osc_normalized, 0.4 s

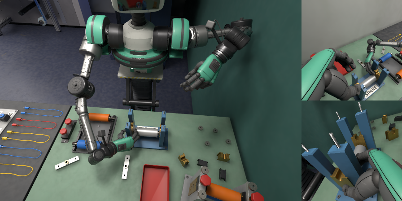R 396 -24 108, -86 2 -51, 2 100 0, 38, tips 15 21 124, 24 73 125, 6 73 125, -10 41 59, -22 40 53. L 331 217 424, -16 -55 -82, -95 30 -1, 38, tips 15 -21 124, 24 -73 125, 6 -73 125, -10 -41 66, -22 -39 59. Base. Camera 775 98 849, -62 -3 -78, -6 100 1

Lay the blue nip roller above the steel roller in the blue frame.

[-0.011, 0.000, 0.092, 0.000, 0.000, 0.000, 0.21, 0.000, 0.000, 0.000, 0.000, 0.000, 0.000, 0.000, 0.000, 0.000, 0.001, 0.005, 0.021, 0.000, 0.000, 0.000, 0.000, 0.000, 0.000, 0.000, 0.000, 0.000, 0.22, 0.000, 0.000, 0.000, 0.000, 0.000, 0.000, 0.000, 0.000, 0.000, 0.000, 0.000, 0.000, 0.000, 0.000, 0.000, 0.000, 0.000, 0.000]
